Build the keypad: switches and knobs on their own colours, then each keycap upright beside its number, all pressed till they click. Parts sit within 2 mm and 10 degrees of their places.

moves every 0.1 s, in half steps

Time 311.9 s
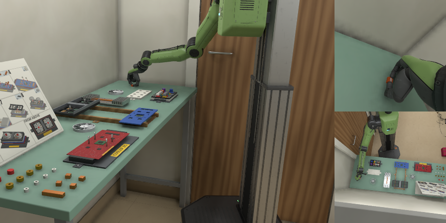C515 R453605768496599511434489575005t518532606i518560608m507544572r490540564e540541721

Rt500506497i501492497m500500497r500500497
Rm500500497r500500497
R500496500m500500497r500500497
R500490500
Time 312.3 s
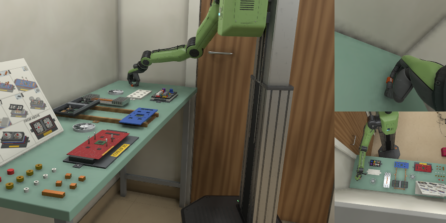C515 R453605768496599511435489575005t518532607i518560608m507544568r490540560e540541721

R500482500502502500500m500500497r500501497
R500478500
R500476500502502498500m500500497r500501498
R500478500
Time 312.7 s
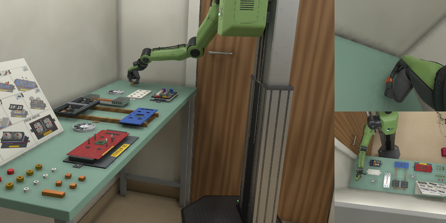C515 R453601768497599513435489575005t518532607i518560609m507544565r490541557e541541722

R498486498502500500500m500501498r500501499
hold
R500500500
hold
R497498496
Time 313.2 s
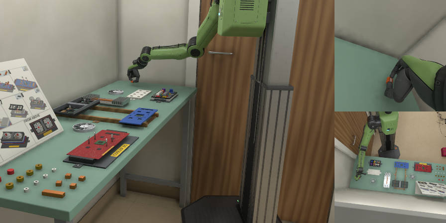C515 R453599768497599513435488575005t518532607i518560609m507545563r490542556e541540723

R489492484500494502500
R477484463501490504500
R465472441501484506500
R454462423502478510500
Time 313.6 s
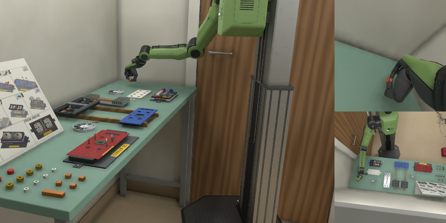C515 R448596760493599513430486570005t518532607i518560609m507545563r490542556e541542721

R451460409500474512500
R454464401498474513500
R457470394496476513500
R462476393496476511500
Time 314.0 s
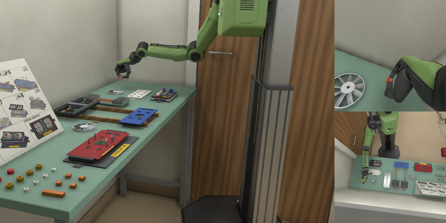C515 R439588742484598511421480558005t518532607i518560609m507545563r490542556e540546714

R466482392494478511500
R471486395494480511500
R478488412494484509500
R486490435495490505500
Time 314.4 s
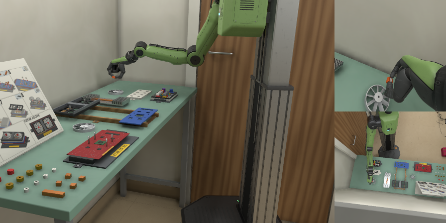C515 R431584718474596503414475545005t518532607i518560609m507545563r490542556e539550705

R492494465496494503500
hold
hold
hold
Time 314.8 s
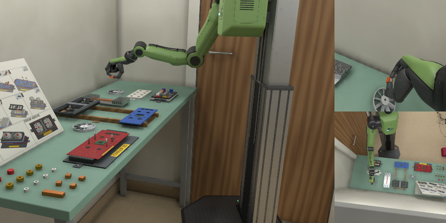C515 R430583714473596501413475543005t518532607i518560609m507545563r490542556e539551702

B500500499
B500500491
B500500477
R502500502 B500500460
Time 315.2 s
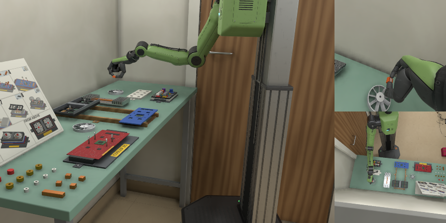C515 R434583721473596503415475547005t518532607i518560609m507545563r490542556e541551704

R503500504 B500500446
R503500504 B500500437
R502500502 B500500432
R502500500500500500500 B500500431
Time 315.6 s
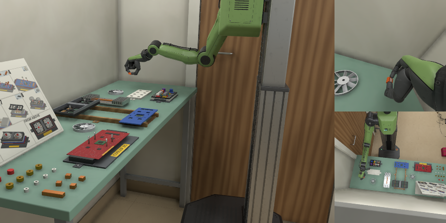C515 R451583746474596507424475560005t518532607i518560609m507545563r490542556e555551712

B500500435
B500500444
B500500456
R498498498i502492495r500501499 B500500470
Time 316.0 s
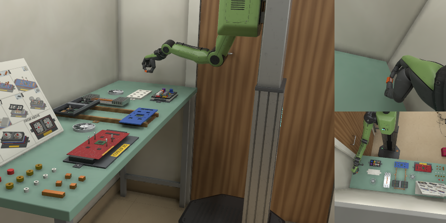C515 R473583768475596512436475573005t518532607i518560609m507545563r490542556e569551716

B500500486
R496500499
R498500498
Rt499506497
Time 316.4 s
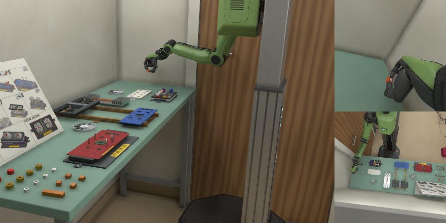C515 R476583770475596512438475574005t518532607i519560608m507545563r490543555e571551717

hold
hold
R509500480504494497500
R519502456505488495500
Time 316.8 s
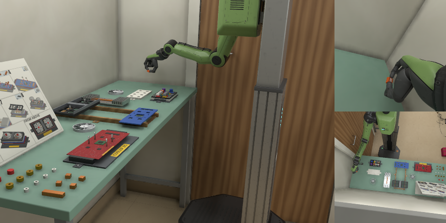C515 R477583769476596512436475573005t518532607i519559608m507545563r490543555e572551716

R532502427509480492500
R542502405511474492500
R548506394509472492500
R547508388507472493500
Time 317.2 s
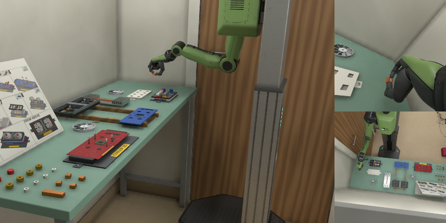C515 R487584747479597515421474556005t518532607i519559608m507545563r490543555e584557707

R547510388505474493500
R547512388501476494500
R549516386499478494500
R549518388495480495500
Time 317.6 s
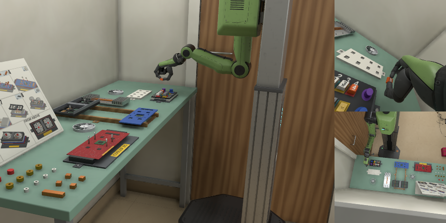C515 R498587723481597513412477541005t518532607i519559608m507545563r490543555e596561690

R544524395493486493500
R540532405491488494500
R526536432493492495500
R515534459495496497500
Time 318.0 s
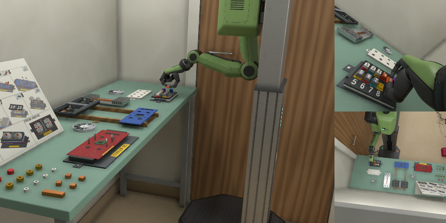C515 R505593706484598506408483535005t518532607i519559608m507545563r490543555e604560672

R505520481
R501508494
hold
hold
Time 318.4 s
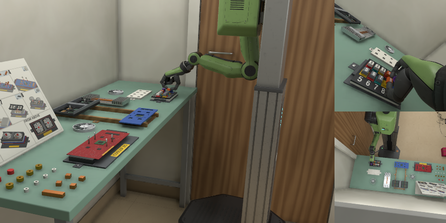C515 R506595705484599506408483535005t518532607i519559608m507545563r490543555e604560669

R496506499
R496512499500498500500
R498512498
R500508498
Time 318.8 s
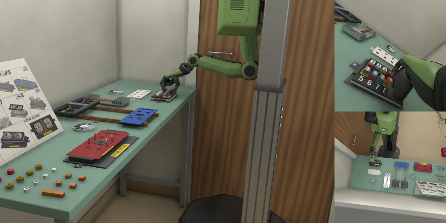C515 R505598704484599506408483534005t518532607i519559608m507545563r490543555e604560669

R500506500
hold
R498502502
R498504500
hold
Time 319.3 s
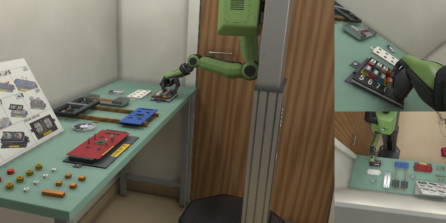C515 R505598704484599506408483534005t518532607i519559608m507545563r490543555e604560669

hold
R498500500
Rt499505497i500495497
Rt500502499i500498499
Rt500499500i500501500
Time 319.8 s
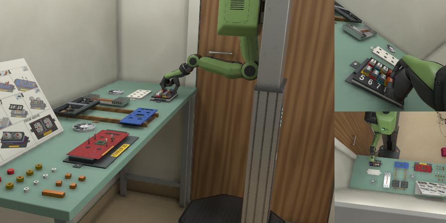C515 R505598704484599506407483534005t517532607i518560608m507545563r490543555e604560669

R498500500t500497500i500502500
Rt500496501i500504500
Rt500496500
Rt500499499i499503500m500499505r500498504
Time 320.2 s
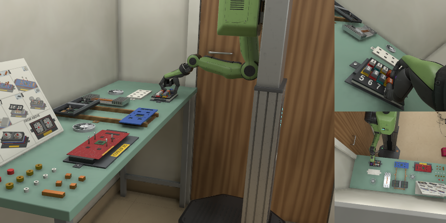C515 R505598704484599506408483534011t517528608i518563608m507545563r490543555e604560669

Rt500501499m500498507r500497506
Rm500499507r500497507
Rm500500506r500499506
Rr500500504
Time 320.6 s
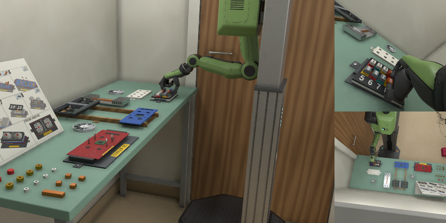C515 R505598704484599506408483534010t517528607i518565608m507543571r490540563e604560669

Rr500500503
Rm499500501
R500498500r500500501
R500492500
R500486500t500505500i500496500
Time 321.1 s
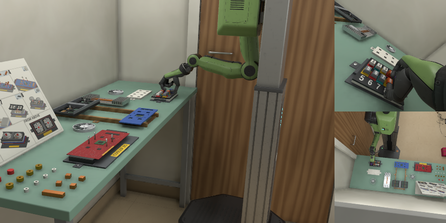C515 R505597704484599506407483534010t517529607i517565608m506543574r490540566e604560669

R500488500i501495500
R500492500i501495500
R502496500500500498500t500502500
R502500500
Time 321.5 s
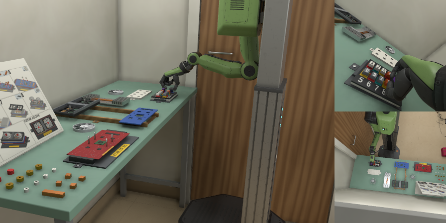C515 R505596704485599505407484534002t517534607i519560608m506543574r490540566e603560669

Rt500499499
Rt500500498i500496498m500501499r500500499
Rt500501500i500496500m500501501r500501500
Rt500504500i500495500
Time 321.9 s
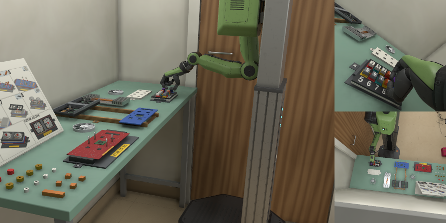C515 R505596704485599505407484534001t517534606i519556608m506544574r490540566e603560669

Rt500504501i500496501m500500501
Ri501495500
Rt500503500r500499500
Rt500503500
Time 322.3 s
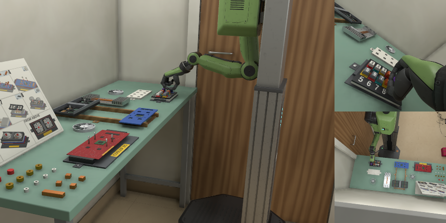C515 R505596704485599505407484534000t517538607i519552608m506543574r490540566e603560669

R500502500t500504500
R500508500t500504500
R500526500t500502498i500497498r500500499
R500540500m500500497r500500498
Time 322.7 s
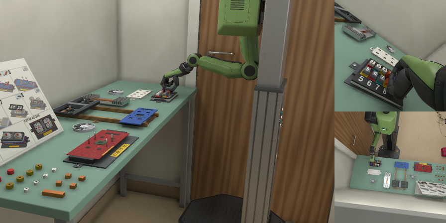C515 R505597704484598506408483534000t517541604i519552607m506543574r490540566e604560669

R504538497t501503499i501495498r500500497
R504528497t501505499i501494498m500500497r500500497
R504510499m500500497r500500497
R504492499t502504500
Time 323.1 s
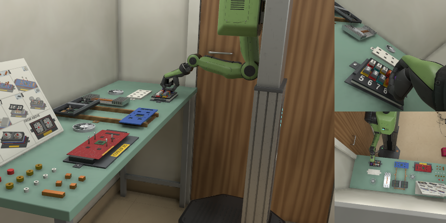C515 R505598704484599506408483534000t517542604i519552606m506544570r490540562e603560669

R504482499t501500501i500498500m500500499r500500499
R504478499t501493502i499508501m500500502r500500503
R507482503t500487503i498515501m500499504r500500505
R507488507502500500500t500488501i498513500
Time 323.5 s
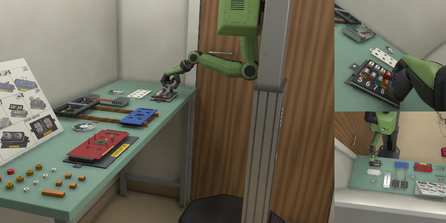C515 R506594704485599506407484534005t517532607i518562608m506543572r490540565e604560669

R508490509m500500502
R507492507502500500500m500501502
R507496505i500501500
hold
